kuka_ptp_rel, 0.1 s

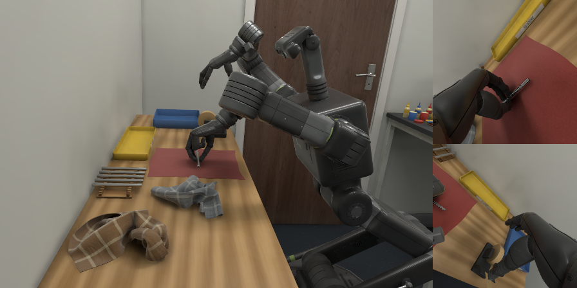R joints 150 54 -78 123 -82 109 -117, 413 -226 1023, 0 -17 -98, 100 0 0, 96, tips 15 -12 123, 21 106 124, 4 106 125, -13 107 122, -28 104 102. L joints 132 11 -103 119 66 -93 101, 488 -5 817, 14 20 -97, -99 6 -13, 5, tips 16 -37 124, 23 -57 125, 6 -56 125, -10 -42 56, -22 -42 51. Torso joints 97. Base. Camera 539 1079 1231, -10 -94 -32, -100 8 6

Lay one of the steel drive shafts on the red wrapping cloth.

L: PTP_REL {A1 -0.18, A2 -0.05, A3 -0.15, A4 0.06, A5 -0.21, A6 0.02, A7 0.17}
L: GRIP(0.0)
